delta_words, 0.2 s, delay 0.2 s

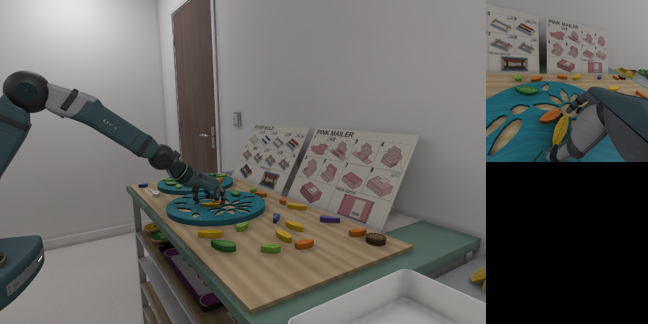R -117 310 1026, 6 85 52, 99 0 -11, 50, tips 14 1 124, 15 88 125, 6 44 66. Base. Camera 362, 0 17 98, 100 3 0

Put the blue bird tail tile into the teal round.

R left 3 up 43 near 2 tipnear 2 ccw 1 open 1t501501500i500503500m500500507 B500500500
